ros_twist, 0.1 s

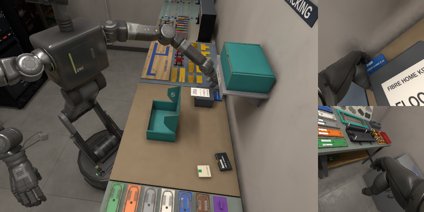R 336 -475 993, 0 0 -100, 92 -39 0, 76, tips 15 1 124, 21 92 126, 4 93 126, -13 93 122, -27 94 107. L 580 573 866, 0 0 -100, -88 -47 0, 84, tips 14 3 124, 21 -97 125, 4 -96 125, -13 -97 122, -28 -98 106. Base. Camera 839 -429 1733, -41 56 -72, 79 61 2

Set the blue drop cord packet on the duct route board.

right_twist: {linear: {x: 0.000, y: 0.000, z: 0.000}, angular: {x: 0.00, y: 0.00, z: 0.00}}
right_gripper: {position: 0.076}
right_thumb: {thumb_x: 0.000, thumb_y: 0.000, thumb_z: 0.000}
right_index: {index_x: 0.000, index_y: 0.000, index_z: 0.000}
right_middle: {middle_x: 0.000, middle_y: 0.000, middle_z: 0.000}
right_ring: {ring_x: 0.000, ring_y: 0.000, ring_z: 0.000}
right_little: {little_x: 0.000, little_y: 0.000, little_z: 0.000}
left_twist: {linear: {x: 0.000, y: 0.000, z: -0.004}, angular: {x: 0.00, y: 0.00, z: 0.00}}
left_gripper: {position: 0.084}
left_thumb: {thumb_x: 0.000, thumb_y: 0.000, thumb_z: 0.000}
left_index: {index_x: 0.000, index_y: 0.000, index_z: 0.000}
left_middle: {middle_x: 0.000, middle_y: 0.000, middle_z: 0.000}
left_ring: {ring_x: 0.000, ring_y: 0.000, ring_z: 0.000}
left_little: {little_x: 0.000, little_y: 0.000, little_z: 0.000}
cmd_vel: {linear: {x: 0.000, y: 0.000}, angular: {z: 0.00}}
